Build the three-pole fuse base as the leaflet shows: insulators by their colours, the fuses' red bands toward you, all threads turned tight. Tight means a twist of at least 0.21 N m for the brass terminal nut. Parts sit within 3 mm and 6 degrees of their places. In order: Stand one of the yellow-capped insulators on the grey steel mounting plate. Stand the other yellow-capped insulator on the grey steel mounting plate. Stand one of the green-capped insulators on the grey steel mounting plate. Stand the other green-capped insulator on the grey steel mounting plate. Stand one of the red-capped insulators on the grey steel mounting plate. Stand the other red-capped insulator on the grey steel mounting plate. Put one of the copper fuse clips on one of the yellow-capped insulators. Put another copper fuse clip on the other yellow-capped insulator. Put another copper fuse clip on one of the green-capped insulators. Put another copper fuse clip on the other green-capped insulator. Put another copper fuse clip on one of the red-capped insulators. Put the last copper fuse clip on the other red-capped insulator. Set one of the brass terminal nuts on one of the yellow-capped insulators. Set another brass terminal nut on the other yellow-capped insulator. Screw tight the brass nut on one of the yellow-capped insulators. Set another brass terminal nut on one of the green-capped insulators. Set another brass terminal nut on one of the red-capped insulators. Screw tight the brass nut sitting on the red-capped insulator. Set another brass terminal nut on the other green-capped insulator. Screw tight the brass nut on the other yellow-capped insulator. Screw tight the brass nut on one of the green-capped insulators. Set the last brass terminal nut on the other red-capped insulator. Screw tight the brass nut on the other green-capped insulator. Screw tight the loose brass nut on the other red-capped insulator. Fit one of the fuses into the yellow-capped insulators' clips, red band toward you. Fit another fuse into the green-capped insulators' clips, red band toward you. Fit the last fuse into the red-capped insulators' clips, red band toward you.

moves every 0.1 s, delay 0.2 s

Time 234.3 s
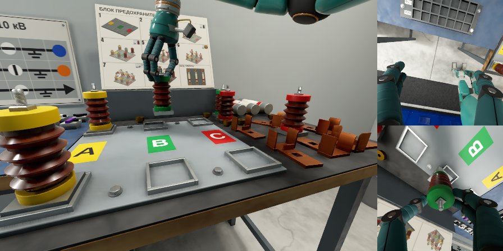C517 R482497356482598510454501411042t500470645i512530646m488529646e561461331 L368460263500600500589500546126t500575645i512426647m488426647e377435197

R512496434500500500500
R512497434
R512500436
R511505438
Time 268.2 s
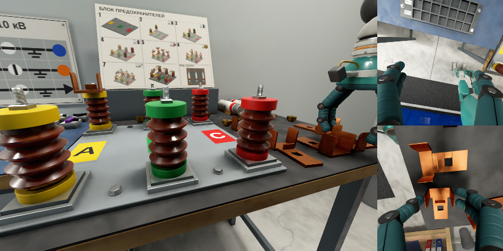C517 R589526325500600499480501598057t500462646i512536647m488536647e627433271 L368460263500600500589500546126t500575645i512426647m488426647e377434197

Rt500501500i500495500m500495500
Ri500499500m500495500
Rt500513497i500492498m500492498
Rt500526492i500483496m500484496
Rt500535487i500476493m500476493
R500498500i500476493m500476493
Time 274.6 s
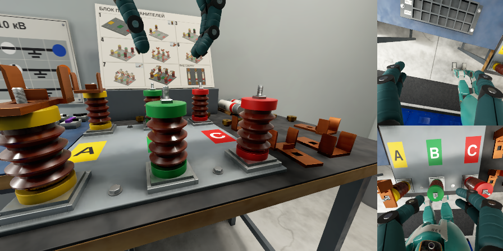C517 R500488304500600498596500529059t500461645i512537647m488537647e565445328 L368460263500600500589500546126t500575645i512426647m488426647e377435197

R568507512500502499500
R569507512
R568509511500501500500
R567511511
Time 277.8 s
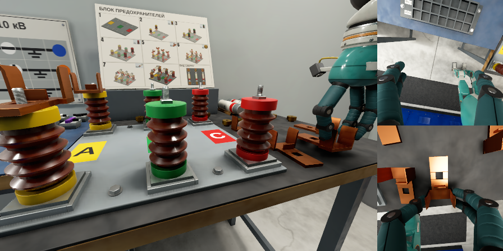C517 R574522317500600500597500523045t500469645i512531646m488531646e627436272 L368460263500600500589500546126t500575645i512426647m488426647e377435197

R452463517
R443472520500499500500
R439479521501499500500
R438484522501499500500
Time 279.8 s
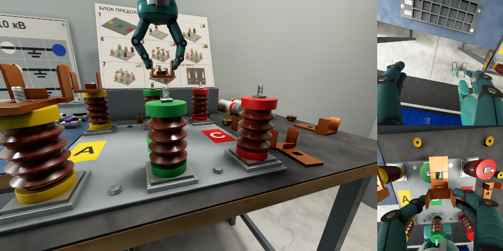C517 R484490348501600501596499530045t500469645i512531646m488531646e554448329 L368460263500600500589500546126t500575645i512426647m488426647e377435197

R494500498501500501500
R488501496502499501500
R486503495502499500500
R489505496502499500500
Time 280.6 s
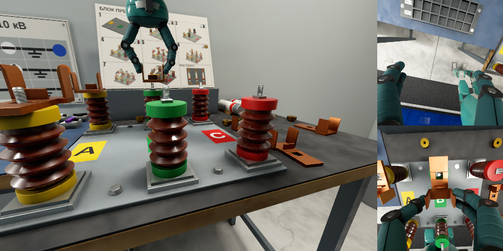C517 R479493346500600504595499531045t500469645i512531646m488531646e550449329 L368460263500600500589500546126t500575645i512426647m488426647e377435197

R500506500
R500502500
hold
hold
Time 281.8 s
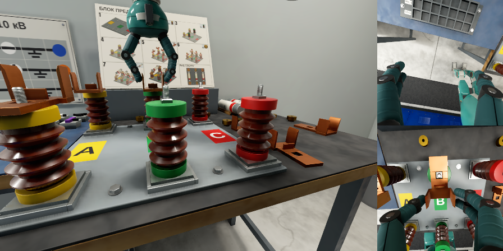C517 R479496346500600503595499531052t500465645i512534646m488534647e551451330 L368460263500600500589500546126t500575645i512426647m488426647e377435197

R536485489500502500500e538481494
R551503485499503500500
R559519483498504500500
R560525483499504500500
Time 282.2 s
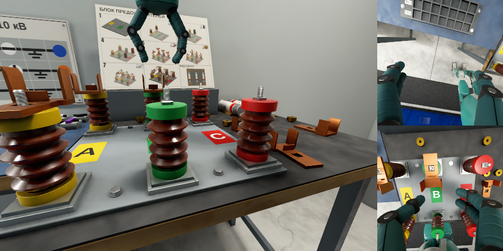C517 R488486344500600504596499529058t500462645i512537646m488537647e559444328 L368460263500600500589500546126t500575645i512426647m488426647e377435197

R560530482499503500500
R559530482498503500500
R559530482498504500500
R558531483499504500500
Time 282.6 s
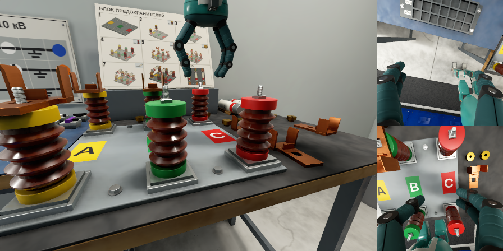C517 R513496336500600503597500524059t500462645i512538646m488538647e587447323 L368460263500600500589500546126t500575645i512426647m488426647e377435197

R558530483499503500500
R555528484499502500500
R542522487499502499500
R527514492
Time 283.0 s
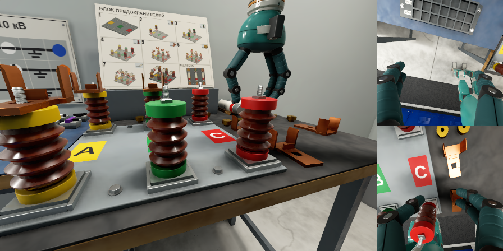C517 R539509328499600501598501518059t500462645i512538646m488538647e611446306 L368460263500600500589500546126t500575645i512426647m488426647e377435197

R512506497
R504502499
hold
hold
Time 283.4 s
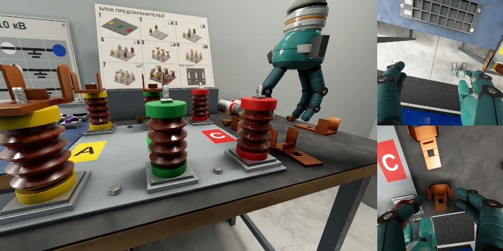C517 R552516324500600500599500517059t500462645i512538646m488538647e619443294 L368460263500600500589500546126t500575645i512426647m488426647e377435197

R499511500
R499522499
R500524499499499500500
R500519500t500504500i500496500m500496500
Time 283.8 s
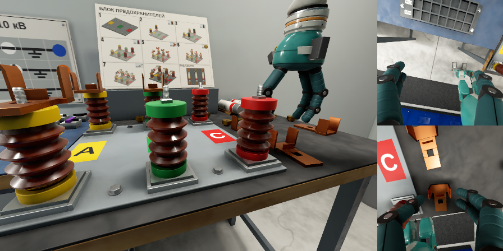C517 R552518324500600500599500517059t500462645i512538646m488538647e619443295 L368460263500600500589500546126t500575645i512426647m488426647e377435197

R499511500t500505500i500495500m500495500
Rm500495500
R500500500t500504500i500495500m500495500
Rt500504500i500495500m500495500
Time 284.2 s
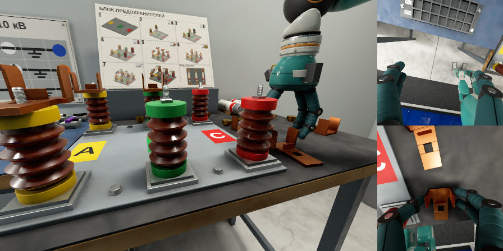C517 R552526323500600499598500517054t500464645i512535646m488536647e618445297 L368460263500600500589500546126t500575645i512426647m488426647e377435197

Rt500501500i500499500m500499500
Rt500512497i500492498m500491498
Rt500524493i500482496m500482496
Rt500533488i500475493m500475493
R500498500t500531488
R499489499t500532488i500474493m500474492
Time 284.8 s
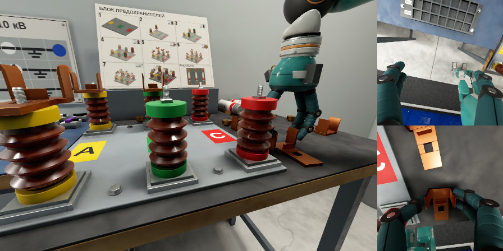C517 R552526323500600499598501517046t500468645i512532646m488532647e618445297 L368460263500600500589500546126t500575645i512426647m488426647e377435197

R497476499500499500500
R490458496500497500500
R482444494500495500500
R474439491500493500500
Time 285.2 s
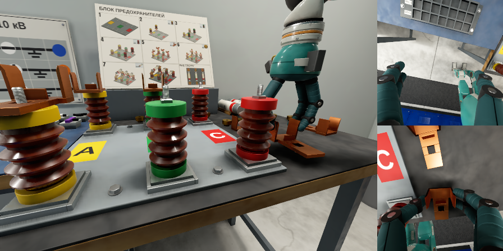C517 R551519323500600499598500518045t500469645i512532646m488532647e618444296 L368460263500600500589500546126t500575645i512426647m488426647e377435197

R469442489499493500500
R463453488499494500500e470498532
R455464488500495500500e459497538
R446479486e448498541
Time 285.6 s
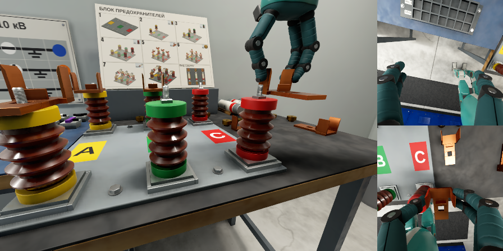C517 R539494319499600500596501528045t500469645i512532646m488532647e614443302 L368460263500600500589500546126t500575645i512426647m488426647e377435197

R440492484500500500500e438500540
R437502484500501500500e433499534
R439508485500502500500
R453509488
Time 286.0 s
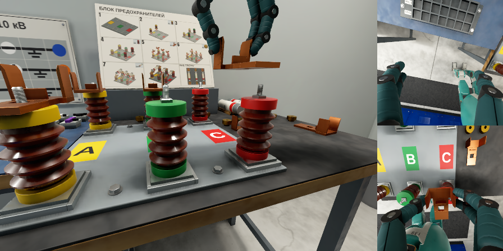C517 R516487313500600500595500531045t500469645i512532646m488532647e592443319 L368460263500600500589500546126t500575645i512426647m488426647e377435197

R470505492
R486502496
hold
hold
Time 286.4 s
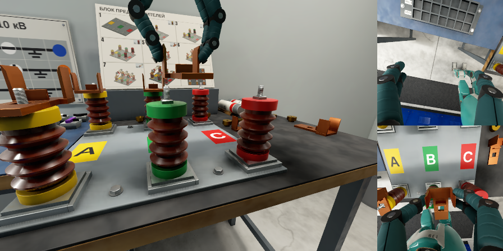C517 R498490308501600500596499529045t500469645i512532646m488532647e569443327 L368460263500600500589500546126t500575645i512426647m488426647e377435197

hold
R494500498
R488501496499499500500
R486502496
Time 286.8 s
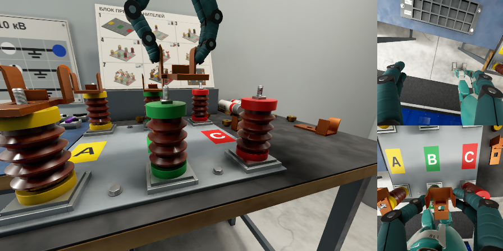C517 R497490308501600500596499529045t500469645i512532646m488532647e568444327 L368460263500600500589500546126t500575645i512426647m488426647e377435197

R487504497499499500500
R493509498
R498514499
R500515500
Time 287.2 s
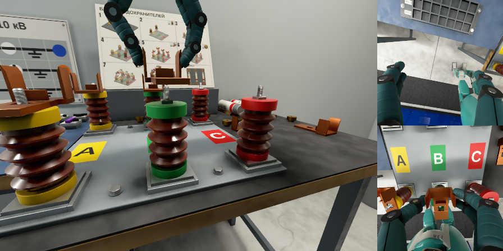C517 R492492306501600499595500531045t500469645i512532646m488532647e562444328 L368460263500600500589500546126t500575645i512426647m488426647e377435197

R500512500
R500507500
hold
hold
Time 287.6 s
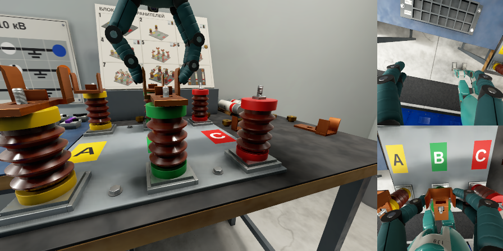C517 R491498306501600499595500531045t500469645i512532646m488532646e562447329 L368460263500600500589500546126t500575645i512426647m488426647e377435197

Rt500524492i500480495m500480495
R500500500t500508498i500493499m500493499
Rt500499500i500501500m500501500
R500498500t500498500i500502500m500502500
R500490500t500497500i500503500m500503500
R501480500t500501500i500501500m500501500
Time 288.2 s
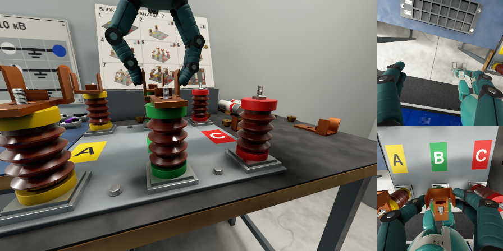C517 R491498306501600499595500531048t500467645i512532646m488532647e562448329 L368460263500600500589500546126t500575645i512426647m488426647e377435197

R507472502t500496500i500504500m500504500e507484495
R516469505500499500500
R532478512
R547492518500499500500t500497500
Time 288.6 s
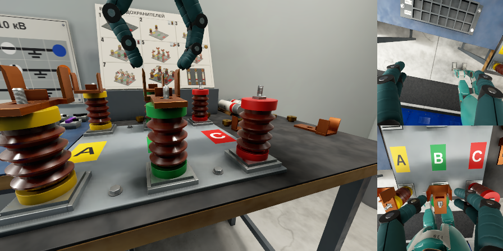C517 R493490307501600499595500531052t500466645i512535646m488535647e563443328 L368460263500600500589500546126t500575645i512426647m488426647e377435197

R556506521
R558514522500499499500t500499501e564506477
R558519522e562504470
R557521521500498500500e558503464
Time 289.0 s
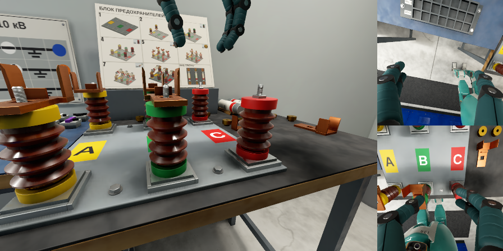C517 R511485314500600499595500532059t500461645i512537646m488537647e583443323 L368460264500600500589500546126t500575645i512426647m488426647e377435197

R557522521e551500460
R557521522501499499500
R557521522501498499500
R557521521
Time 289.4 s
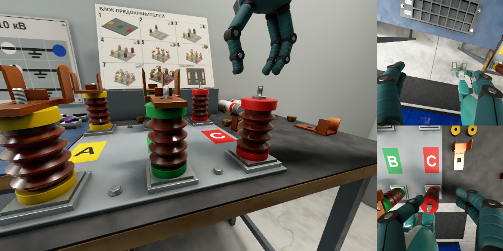C517 R536495323499600499594501534059t500461646i512538646m488537647e608444308 L368460263500600500589500546126t500575645i512426647m488426647e377435197

R557520520500499500500
R557521521500498500500e516494468
R557521521e512496474
R556521521e508497481
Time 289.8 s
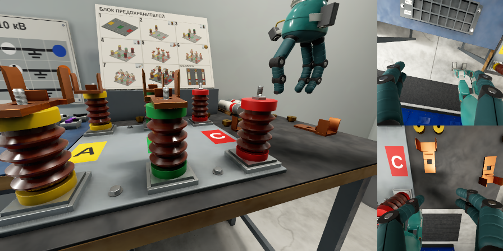C517 R561504333500600499593501536059t500461646i512538646m488538647e621441290 L368460263500600500589500546126t500575645i512426647m488426647e377435197

R555520521500499500500
R551519519500498500500
R538514514
R524509509
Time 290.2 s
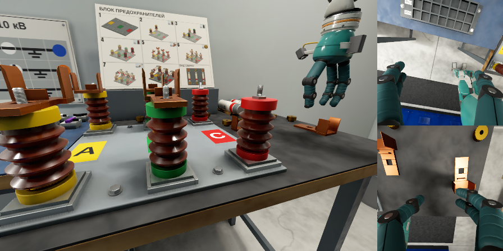C517 R585513342499600499593501537059t500461646i512538646m488538647e625439281 L368460263500600500589500546126t500575645i512426647m488426647e377435197

R511504504
R503501501
hold
hold
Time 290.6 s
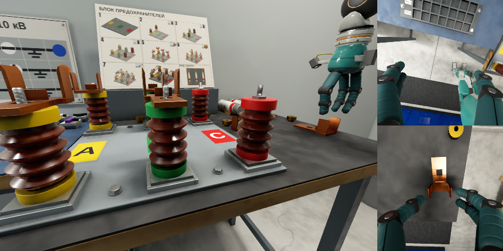C517 R597517347499600500592501538059t500461646i512538646m488538647e625439280 L368460263500600500589500546126t500575645i512426647m488426647e377435197

R499511500500500499500
R498521501
R498522501
R500517500t500504500i500496500m500496500
R500510500t500505500i500495500m500495500
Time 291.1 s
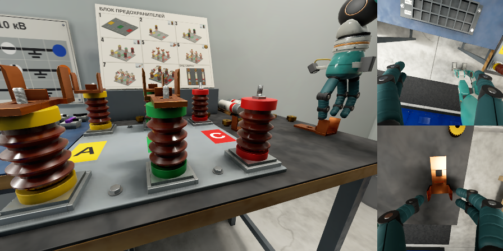C517 R597522347500600500592500538059t500461646i512538646m488538647e625439282 L368460263500600500589500546126t500575645i512426647m488426647e377435197

R500504500t500505500m500495500
Rt500505500i500495500m500495500
Rt500506500i500495500m500495500
Rt500501500i500499500m500499500
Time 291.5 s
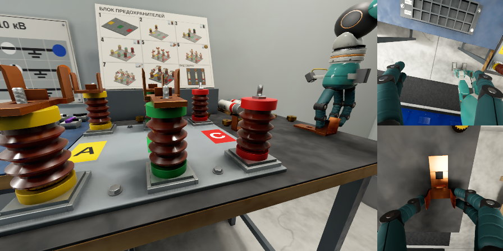C517 R597527347500600500592500538052t500465646i512534646m488534647e624440284 L368460263500600500589500546126t500575645i512426647m488426647e377435197

Rt500512497i500492498m500491498
Rt500524492i500482496m500482496
Rt500534486i500475492m500474492
R500498500t500532487i500475493
R499490500500501500500t500532487i500474492m500474492
R496480500m500473492
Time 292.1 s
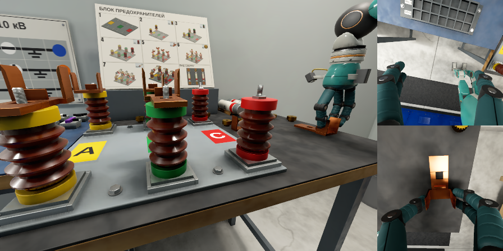C517 R597527347500600500592500538045t500469645i512532646m488532646e625440284 L368460263500600500589500546126t500575645i512426647m488426647e377435197

R484468502
R470459505500501500500
R456461507500502500500
R446469509500502500500
